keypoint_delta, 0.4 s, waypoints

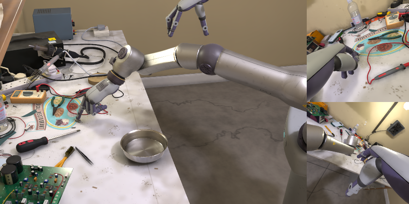R 126 431 1256, 0 100 0, -100 0 -3, 106, tips 16 -12 136, 28 115 137, 5 116 138, -18 116 134. L -203 709 1155, -9 98 15, 84 0 54, 0, tips 32 -89 100, 29 -117 136, 6 -36 98, -11 -31 88. Camera 730, 0 50 87, 100 -1 0

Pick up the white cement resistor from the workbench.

R500500500 L510506495504500500496500496t500497496i499507502m500500500r500500500
